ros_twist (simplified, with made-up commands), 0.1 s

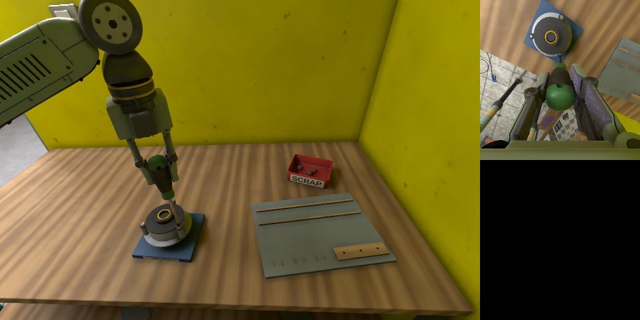R 627 107 245, 0 1 -100, 70 -72 0, 31. Base. Camera 359 -165 511, 75 30 -58, 33 -94 -6

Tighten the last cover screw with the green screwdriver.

twist: {linear: {x: -0.004, y: 0.003, z: 0.000}, angular: {x: 0.00, y: -0.01, z: -1.42}}
gripper: {position: 0.022}
cmd_vel: {linear: {x: 0.000, y: 0.000}, angular: {z: 0.00}}
